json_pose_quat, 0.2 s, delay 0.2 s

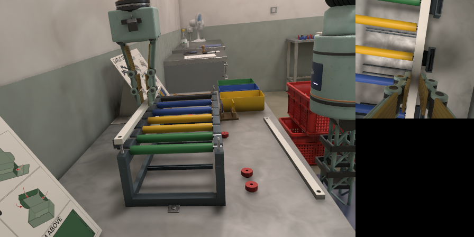R 793 532 175, 0 0 -100, 100 0 0, 17. Base. Camera 599 1302 372, 13 -94 -32, -99 -10 -9
{"arm": {"position": [0.793, 0.532, 0.175], "rotation": [0.001, -0.706, -0.708, 0.001], "gripper": 0.017}, "base": [0.000, 0.000, 0.000]}

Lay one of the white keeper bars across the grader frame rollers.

{"arm": {"position": [0.793, 0.532, 0.160], "gripper": 0.009}}
